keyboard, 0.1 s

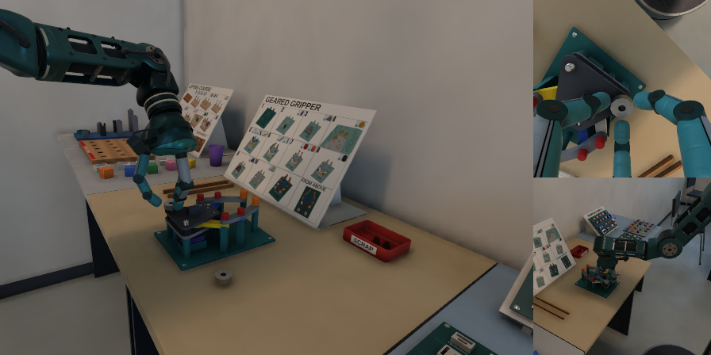R -166 229 545, 0 100 1, -72 0 69, 31, tips 0 -24 152, 20 12 153, -20 12 152. Base. Camera 318, 2 31 95, 100 -7 0

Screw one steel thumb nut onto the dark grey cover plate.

> q11
